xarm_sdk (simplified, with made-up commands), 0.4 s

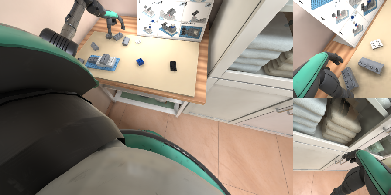R 527 -359 116, -1 0 -100, 99 -17 -1, 96, tips 15 -12 123, 21 106 124, 4 106 125, -13 107 122, -28 104 102. L 554 611 54, 0 0 -100, -99 16 0, 87, tips 15 4 124, 24 -97 125, 6 -98 125, -10 -40 66, -22 -39 59. Base. Camera 111 39 465, 32 30 -90, 56 -82 -8
right.set_servo_cartesian([526.5, -358.6, 115.7, -179.7, 0.2, 80.3])
right.set_gripper_position(850)
right.move_thumb(15.0, -12.0, 123.1)
right.move_index(21.1, 105.6, 124.2)
right.move_middle(4.0, 106.3, 125.3)
right.move_ring(-12.5, 106.7, 121.6)
right.move_little(-28.1, 104.4, 102.2)
left.set_servo_cartesian([554.4, 611.3, 54.3, 179.8, -0.2, -99.4])
left.set_gripper_position(766)
left.move_thumb(14.7, 4.2, 124.1)
left.move_index(24.0, -97.0, 125.2)
left.move_middle(5.8, -97.6, 124.9)
left.move_ring(-9.8, -40.4, 65.9)
left.move_little(-21.5, -38.6, 59.3)
base.move(0.0, 0.0, 0.0)

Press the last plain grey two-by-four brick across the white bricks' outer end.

right.set_servo_cartesian([526.8, -358.8, 115.3, -179.7, 0.2, 80.3])
right.move_thumb(14.9, -12.0, 123.1)
left.set_servo_cartesian([552.1, 612.6, 39.4, 179.9, -0.2, -99.4])
left.set_gripper_position(655)
left.move_thumb(14.7, -1.8, 124.2)
left.move_index(24.0, -91.0, 125.2)
left.move_middle(6.8, -91.7, 124.9)
left.move_ring(-9.8, -40.4, 66.0)
left.move_little(-21.0, -38.6, 58.9)
